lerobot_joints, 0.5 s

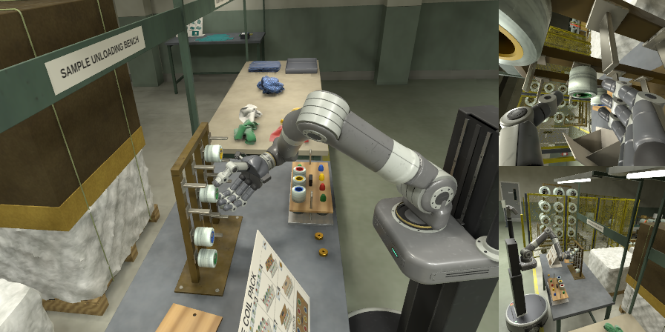R joints -10 49 -62 122 69 136 -19, 627 -149 292, 83 53 -19, -6 -24 -97, 67, tips 0 -46 175, 30 43 178, 0 44 178, -30 44 178. Torso joints 761. Base. Camera 591 766 902, -5 -87 -50, -99 9 -5
{"j1.pos": -9.7, "j2.pos": 49.4, "j3.pos": -61.9, "j4.pos": 121.9, "j5.pos": 69.3, "j6.pos": 136.2, "j7.pos": -19.5, "grip.pos": 44, "thumb_x.pos": 0.0, "thumb_y.pos": -45.5, "thumb_z.pos": 175.4, "index_x.pos": 30.3, "index_y.pos": 43.3, "index_z.pos": 177.7, "middle_x.pos": 0.0, "middle_y.pos": 44.3, "middle_z.pos": 177.9, "ring_x.pos": -30.3, "ring_y.pos": 43.9, "ring_z.pos": 177.7, "t1.pos": 761.1, "forward.pos": 0.0, "left.pos": 0.0, "turn_left.pos": 0.0}

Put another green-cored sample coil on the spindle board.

{"j1.pos": -18.0, "j2.pos": 54.6, "j3.pos": -66.9, "j4.pos": 125.8, "j5.pos": 86.0, "j6.pos": 133.1, "j7.pos": -13.3, "grip.pos": 44, "thumb_x.pos": 0.0, "thumb_y.pos": -45.9, "thumb_z.pos": 175.5, "index_x.pos": 30.3, "index_y.pos": 43.5, "index_z.pos": 177.5, "middle_x.pos": 0.0, "middle_y.pos": 44.2, "middle_z.pos": 178.0, "ring_x.pos": -30.3, "ring_y.pos": 44.3, "ring_z.pos": 177.7, "t1.pos": 761.4, "forward.pos": 0.2, "left.pos": 0.0, "turn_left.pos": 0.0}
